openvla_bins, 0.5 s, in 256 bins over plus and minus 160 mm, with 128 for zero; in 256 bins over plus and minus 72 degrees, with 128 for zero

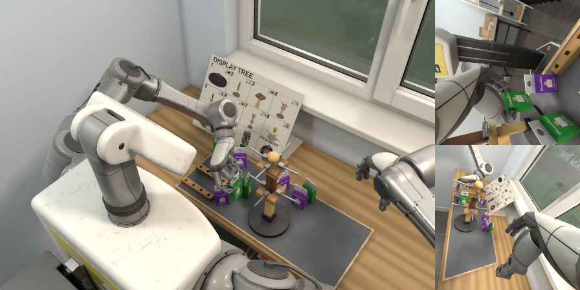R 382 113 1032, 5 69 72, -18 -70 69, 82, tips 11 2 134, 26 99 135, 7 100 135, -11 43 71. L 54 123 1338, 55 79 26, 60 -59 53, 40, tips 14 -23 134, 26 -79 136, 7 -79 135, -11 -45 63. Base. Camera 1192, -5 -69 -72

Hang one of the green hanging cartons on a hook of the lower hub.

128 128 128 128 128 128 200 128 128 128 128 128 128 128 128 128 128 128 128 148 116 120 127 129 127 62 128 128 128 128 128 128 128 128 128 128 126 126 128 128 128
